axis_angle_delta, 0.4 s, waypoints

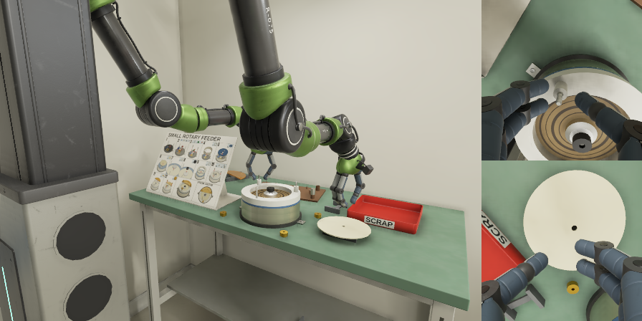R 610 -266 102, -1 0 -100, -88 48 1, 28, tips 0 -23 145, 12 22 146, -12 22 146. L 628 70 128, -4 6 -100, 57 -82 -7, 27, tips 0 23 145, 12 -22 147, -12 -21 147. Base. Camera -277 -501 409, 79 58 -20, 59 -81 -1

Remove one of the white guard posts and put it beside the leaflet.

right position: 0.0 0.0 0.0; rotation: -0.39 0.92 0.00 0.1; gripper: 2.9; thumb: 0.0 0.1 0.0; index: 0.0 0.0 0.0; middle: 0.0 0.0 0.0
left position: 0.0 0.1 -1.4; rotation: -0.05 -0.96 0.27 0.1; gripper: 2.7; thumb: 0.0 0.0 0.0; index: 0.0 0.0 0.0; middle: 0.0 0.0 0.0
base: 0.0 0.0 0.0
